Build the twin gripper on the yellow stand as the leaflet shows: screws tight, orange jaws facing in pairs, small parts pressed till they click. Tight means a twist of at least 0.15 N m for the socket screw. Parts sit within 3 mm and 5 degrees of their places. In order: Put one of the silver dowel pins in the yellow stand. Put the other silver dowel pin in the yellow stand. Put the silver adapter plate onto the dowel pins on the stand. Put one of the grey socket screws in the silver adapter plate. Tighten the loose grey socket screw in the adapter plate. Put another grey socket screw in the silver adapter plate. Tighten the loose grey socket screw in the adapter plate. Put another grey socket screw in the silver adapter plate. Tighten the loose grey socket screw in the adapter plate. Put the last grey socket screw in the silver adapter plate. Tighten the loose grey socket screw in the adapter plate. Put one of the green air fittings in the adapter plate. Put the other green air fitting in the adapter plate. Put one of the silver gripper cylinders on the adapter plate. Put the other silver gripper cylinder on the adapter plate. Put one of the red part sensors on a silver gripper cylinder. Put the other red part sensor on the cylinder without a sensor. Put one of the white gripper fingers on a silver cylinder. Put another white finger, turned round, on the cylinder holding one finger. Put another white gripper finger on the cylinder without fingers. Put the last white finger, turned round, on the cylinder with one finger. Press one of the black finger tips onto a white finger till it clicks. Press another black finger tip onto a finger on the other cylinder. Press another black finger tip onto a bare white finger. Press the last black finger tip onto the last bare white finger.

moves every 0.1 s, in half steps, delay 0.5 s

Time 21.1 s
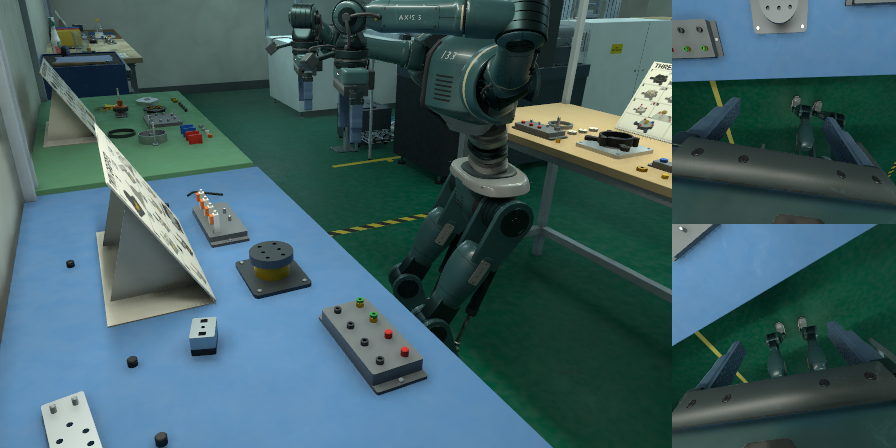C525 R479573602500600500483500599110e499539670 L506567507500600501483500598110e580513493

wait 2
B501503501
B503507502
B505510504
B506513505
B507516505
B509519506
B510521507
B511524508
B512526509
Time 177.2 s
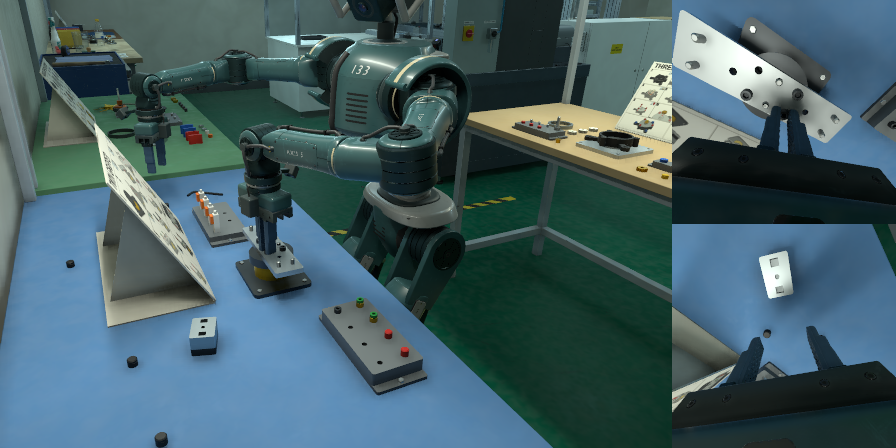C525 R380614587500600500509500600058e428555645 L467618479501600501561500420012e525557433

L499500498500500500515
L499500498498500501505
hold
hold
L501498502
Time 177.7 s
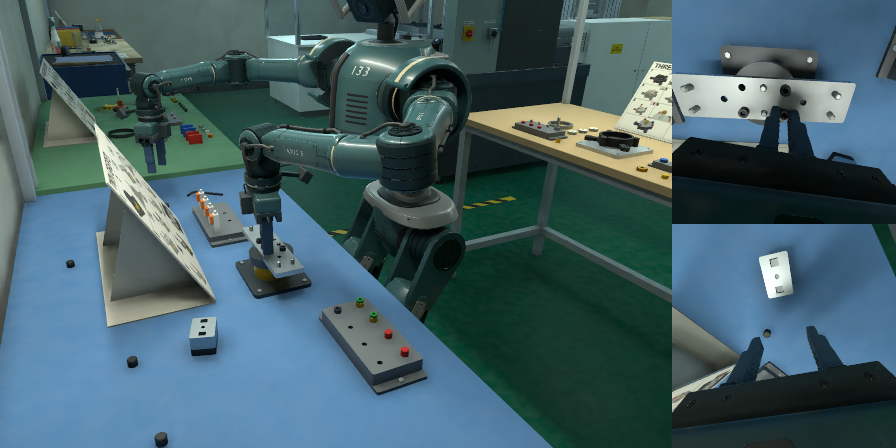C525 R380614587500600500509500600058e428556645 L466618479501600501525501403012e525556433

L500492500
L502484499502498499500
L508476491502486499500
L516474483500468500509
L527478473500450500500
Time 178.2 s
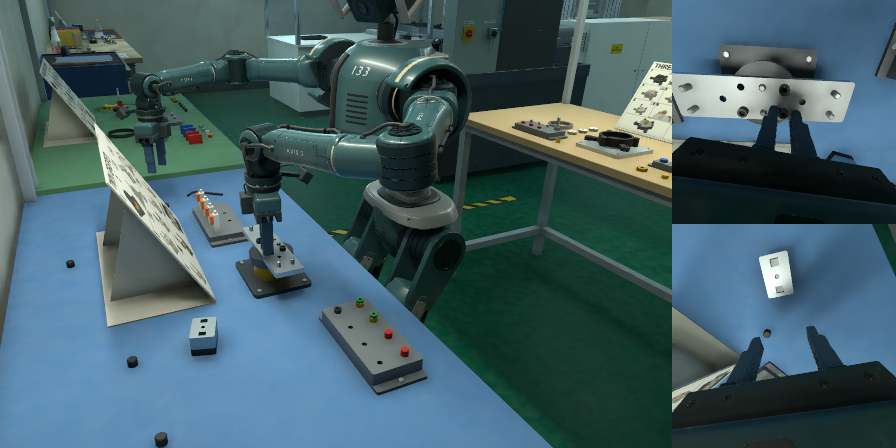C525 R380614587500600500509500600058e428556645 L466618479501600500525500403017e525556433

L536488466500436500500
L537496462500430500500
L537502462500428500500e555494494
L537504462500428500500
L539506461500428500500
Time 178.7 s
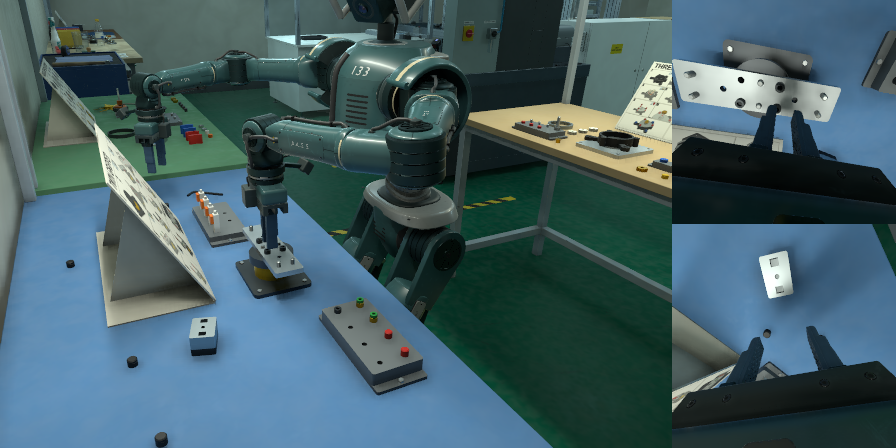C525 R380614587500600500509500600058e428556645 L469613477501600501541501409026e528555432

L539508461499430498500
L537508464499430498500
L537508464500428500500
L539506461500428500500
L539506461500428500500
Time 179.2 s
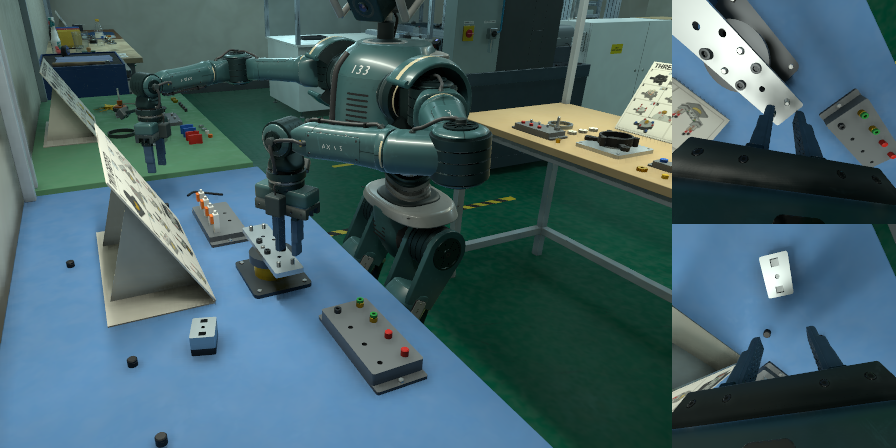C525 R380614587500600500509500600058e428555645 L479613466500600501589501454026e544554430

L539510461500430500500
L537512462500430500500
L537516462500430500500
L535526464499434498500
L532534467499440498500
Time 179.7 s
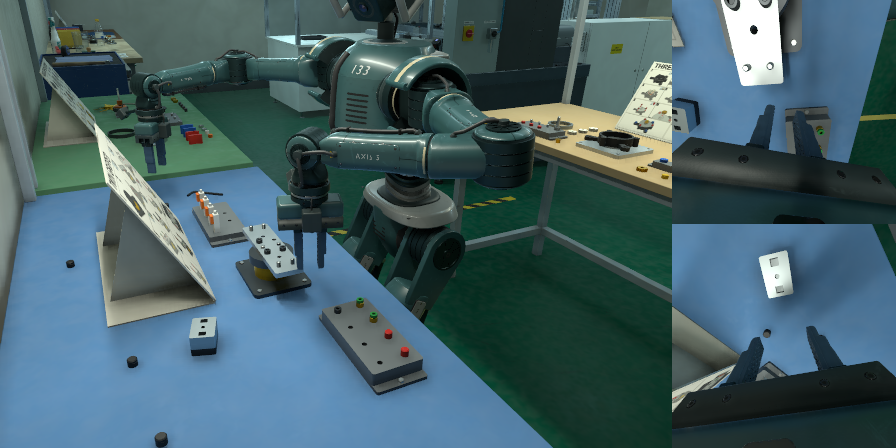C525 R380614587500600500509500600058e428555645 L489615456500600501598500520026e559554431

L519536480500464500500
L508532491500486500500
L502518499
hold
hold
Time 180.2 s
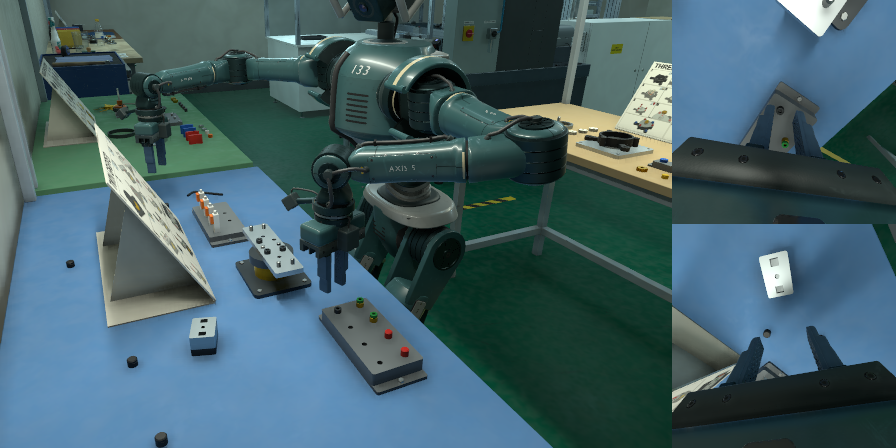C525 R380614587500600500509500600058e428555645 L499620446500600501566499575026e572554434

L498508499
L497518497
L498520499
L500518500500500500474
L500512500
hold
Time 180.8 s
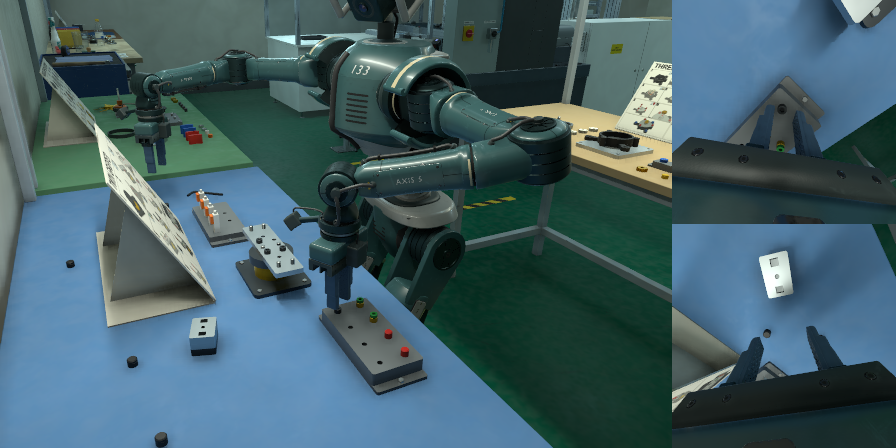C525 R380614587500600500509500600058e428555645 L501625444500600501557499582026e574554435

L500500500
hold
hold
L500498500
L500492500
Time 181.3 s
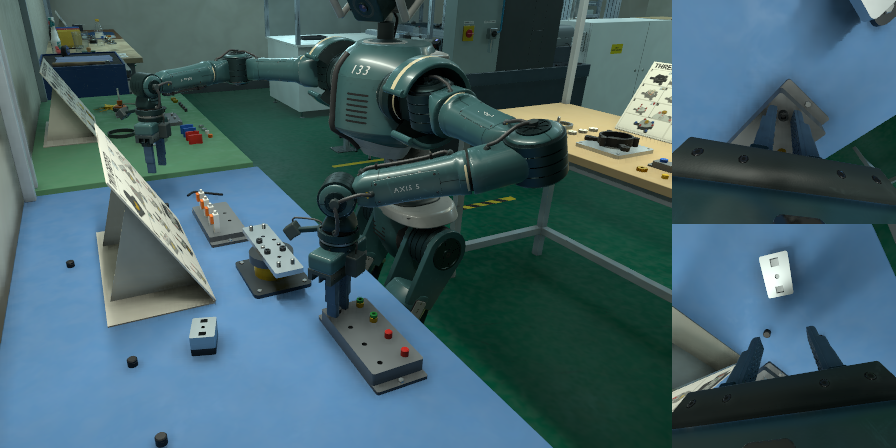C525 R380614587500600500509500600058e428555645 L500630444500600501557499582016e573554435

L500484500
L500478500
L499470502500498500500
L493458511500484500500
L484450522500468500500
L474456539500448500500
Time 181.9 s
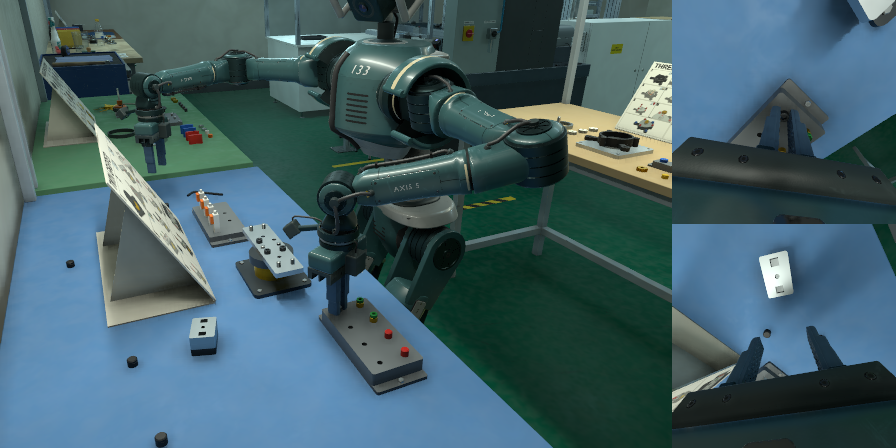C525 R380614587500600500509500600058e428555645 L501628444500600501557499582012e573554435

L465464550500430500500
Re498500501 L462474555500424500500e447498484
L462480555500422500500e443496484
L464482555500420500500e440496487
L465486556502422501500
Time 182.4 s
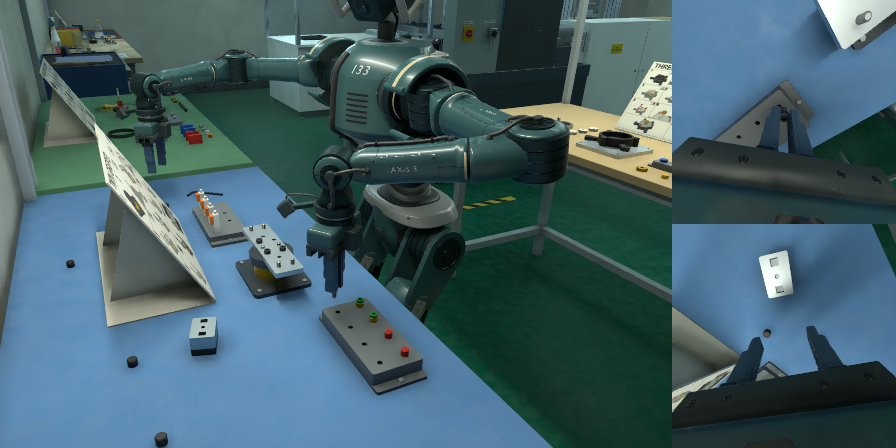C525 R380614587500600500509500600058e428555645 L498618447500600500542500591012e573554435

L464486555501422502500
L462486555500420500500
L463484557502420499500
L463486557502422501500
L462486555501422502500e429492507
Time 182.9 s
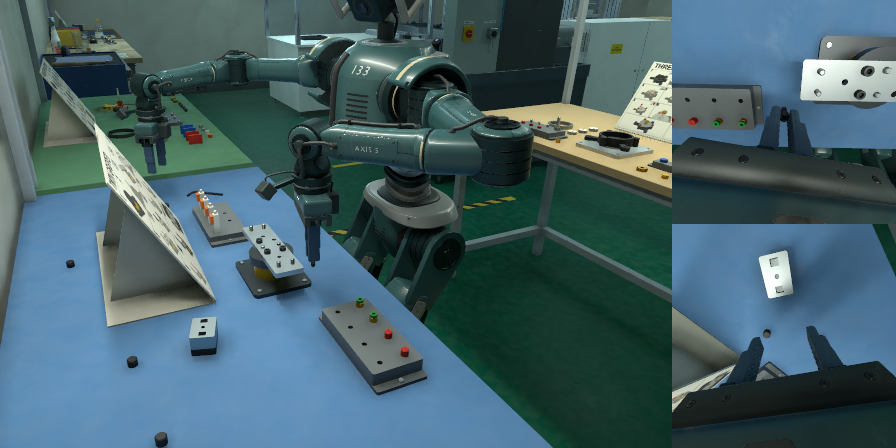C525 R380614587500600500509500600058e428556645 L488611462500600500471500596012e558553431

L464486555500420500500e428490509
L464490555500420500500e430492517
L464496555501422502500e430498519
L465508550502428501500e439504518
L471524544502438501500e449512519
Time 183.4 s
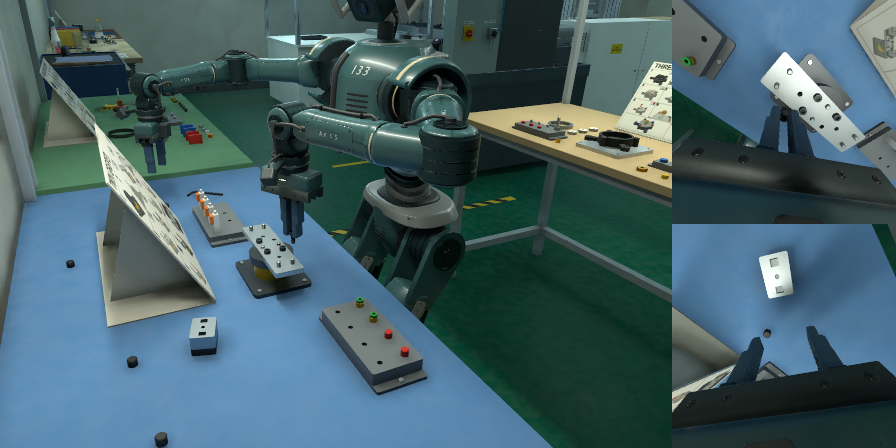C525 R380614587500600500509500600058e428556645 L478608477500600500414500551012e539553430

L483534528500460500500e468514512
L493536511500484500500
L498522501
hold
hold
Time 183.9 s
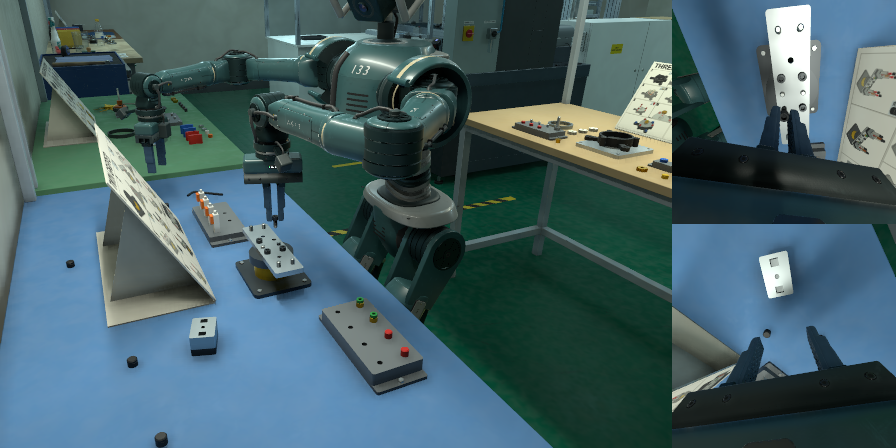C525 R380614587500600500509500600058e428555645 L469607492500600500401500483012e520552435

L504504501
L507508502
L504514501
L500520500
L500522500
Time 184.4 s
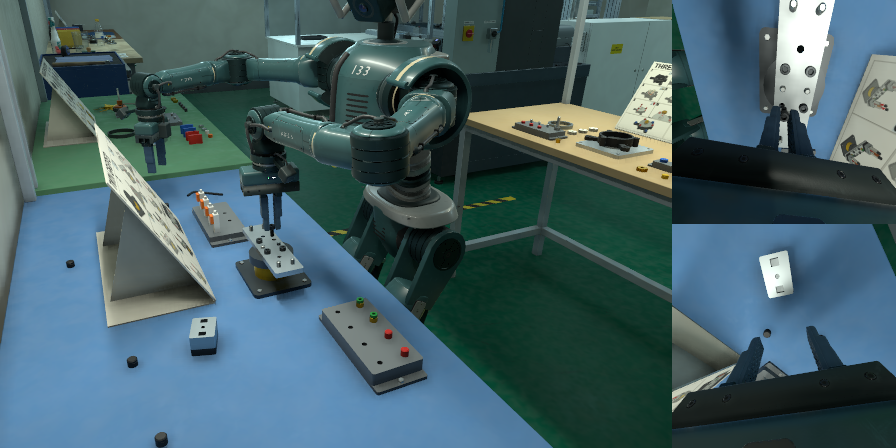C525 R380613587500600500509500600058e428556645 L467613494500600500404501471012e516555436

L500520500
L500512500
hold
hold
L500504500500544500500
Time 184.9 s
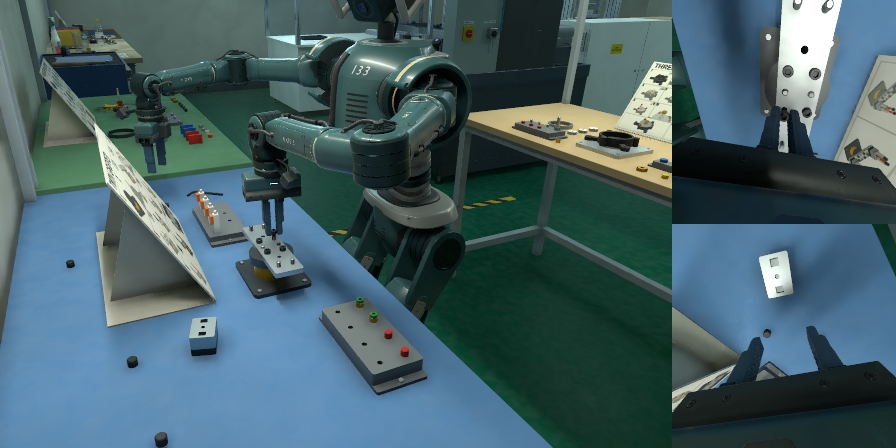C525 R380614587500600500509500600058e428556645 L468617494501600500404501471012e516557436

L500504500500590500500
L500504500500606500500e498490501
L500504500500608500500
L500504500500610500500
L500504500500608500500
L500504500500608500500
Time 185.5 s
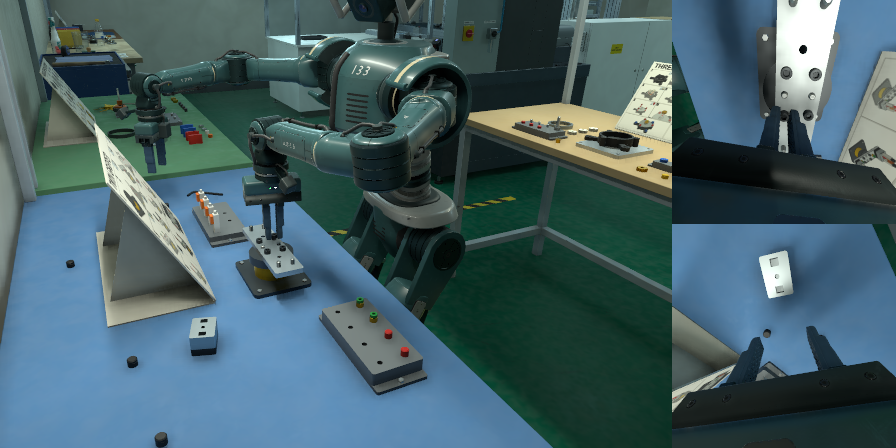C525 R380614587500600500509500600058e428556645 L468618494500600500401500483012e516558436

L500504500500608500500e498490501
L500504500500608500500
L500502500500608500500
L500502500500608500500
L500502500500608500500
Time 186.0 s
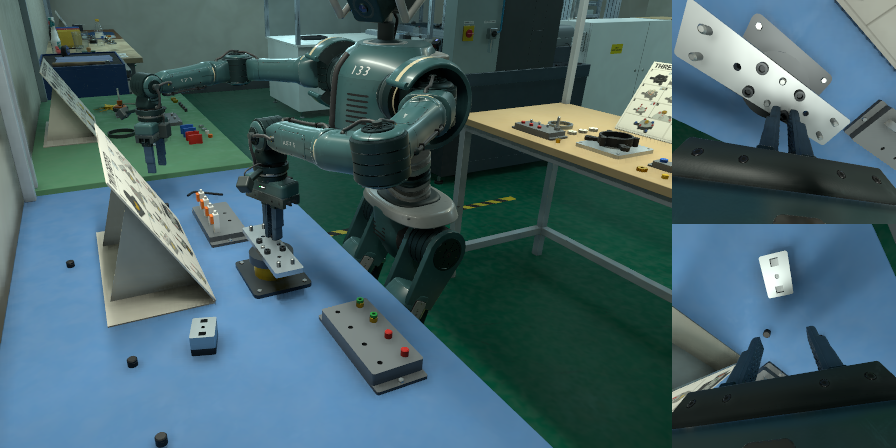C525 R380614587500600500509500600058e428556645 L468618494500600500433500574012e516556436

L500502500500608500500e500496500
L500502500498606501500
L500502500498606501500
L500502500500608500500e498492501
L500502500500608500500
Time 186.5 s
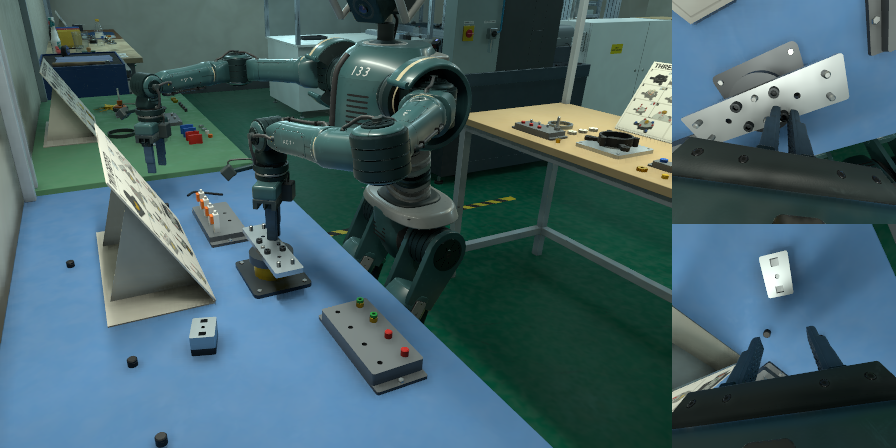C525 R380614587500600500509500600058e428556645 L468618495500600501527499596012e516555436

L500502500500608500500
L500502500500608500500
L500502500498606501500e498494499
L500502500498608501500
L500502500500608500500
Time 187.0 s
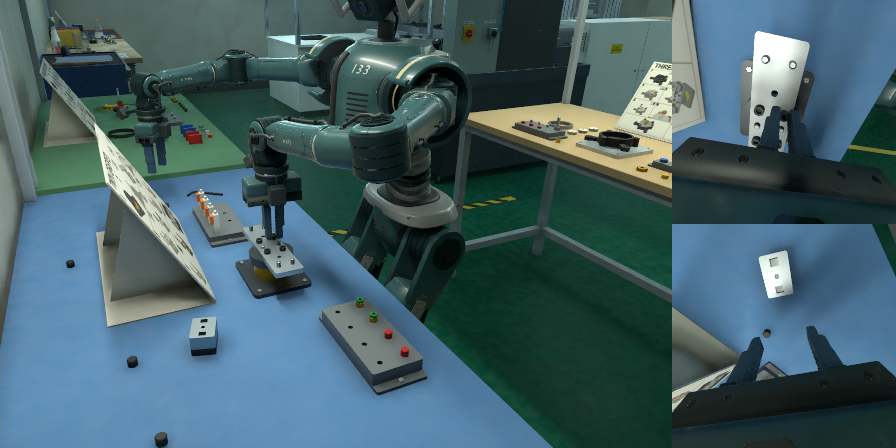C525 R380614587500600500509500600058e428555645 L468618495500600501596500528012e515554436

L500502500500606500500
L500502500500606500500e499490502
L500502500500606500500
L500502500500606500500
L500502500500608500500
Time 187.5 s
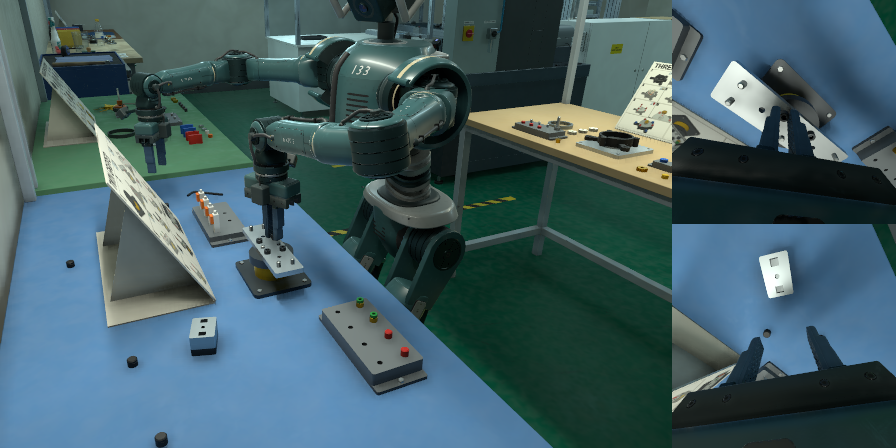C525 R380614587500600500509500600058e428556645 L468619495500600500574500433012e515552437

L498502501500600500500
L498502501500562500500
L500502500500522500500
hold
hold
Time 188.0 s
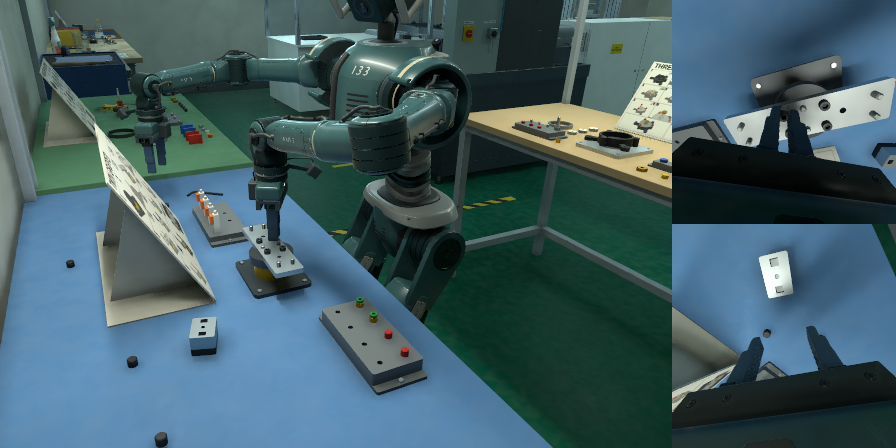C525 R380614587500600500509500600058e428556645 L468619494500600501484501401012e515551437

L500502500500500500515
L498502501500500500505
hold
hold
hold
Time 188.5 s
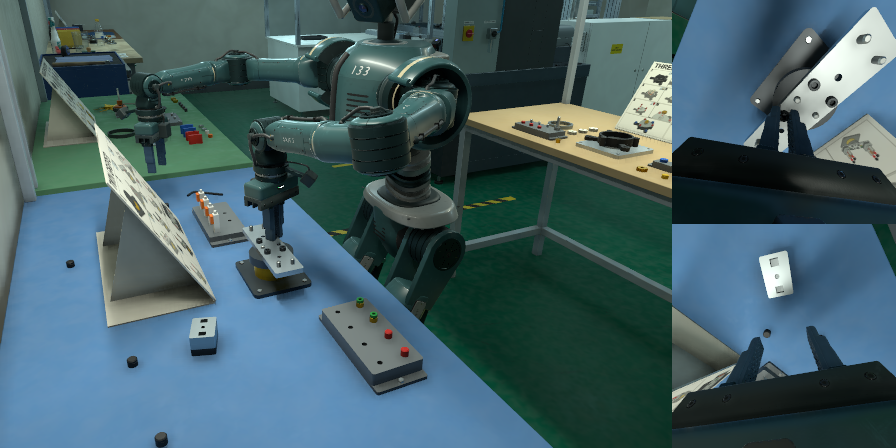C525 R380614587500600500509500600058e428556645 L468619494500600501440501420012e515551437

hold
L500500500
hold
L500498500500492500500
L500500500500454500500e500496500
L500500500500414500500
L500500500500398500500
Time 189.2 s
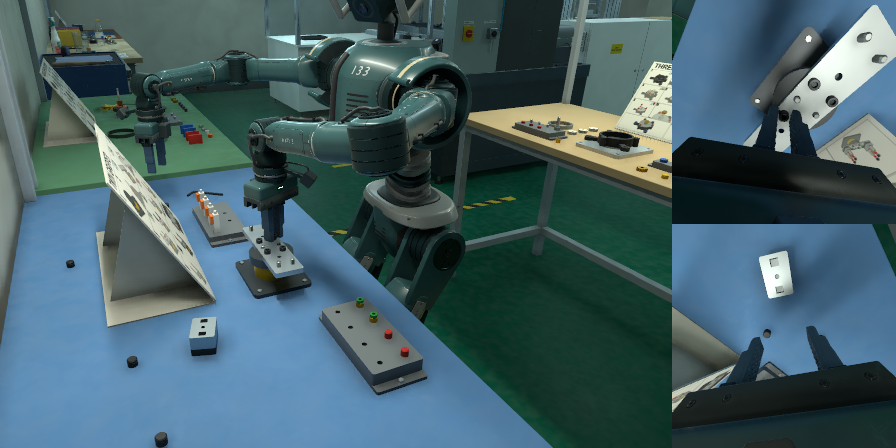C525 R380614587500600500509500600058e428556645 L468619494500600501439501421017e515552437

L500500500500394500500
L500500500500392500500e500500500
L500500500500392500500
L500500500500394500500
L500502500500394500500e498504501
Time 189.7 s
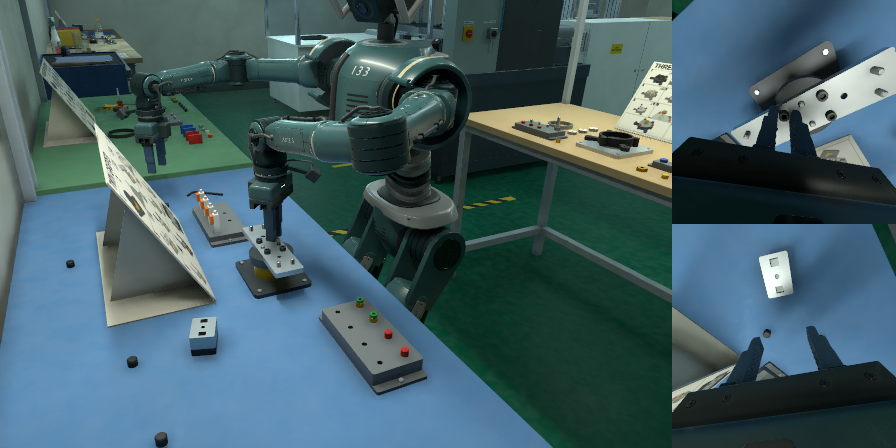C525 R380614587500600500509500600058e428556645 L468619494500600501478501402017e515551437

L500500500500394500500
L500500500500394500500
L500500500500394500500e498500501
L500500500500392500500
L500500500500392500500
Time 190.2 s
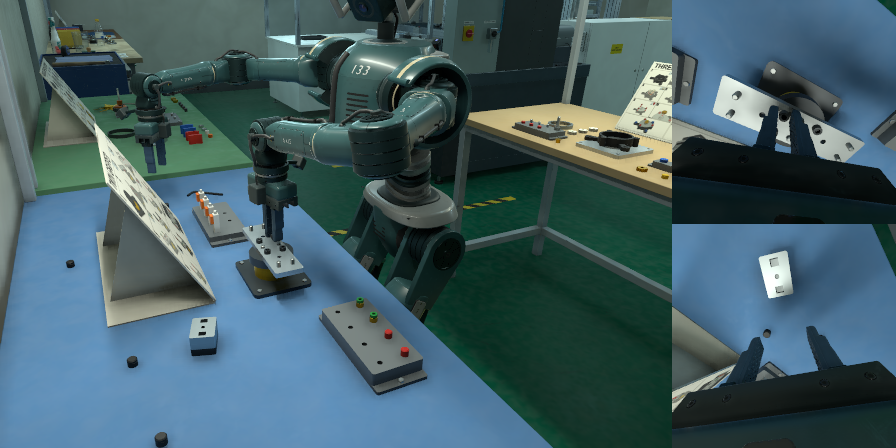C525 R380614587500600500509500600058e428555645 L468619494500600501571500430017e515553436

L500500500502394499500
L500500500502394499500e502504499
L500500500500394500500
L500502500500394500500
L500500500500392500500e500502500
